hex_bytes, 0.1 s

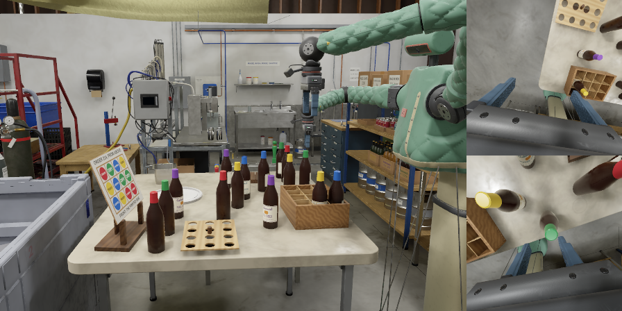R 425 387 2185, 0 100 0, 7 0 100, 55. L 269 120 1349, 0 100 0, -4 0 100, 110. Base. Camera 667, 0 20 98, 100 1 0

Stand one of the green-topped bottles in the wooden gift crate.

80F84280880B7FA80E80B800800800800800800000800800800
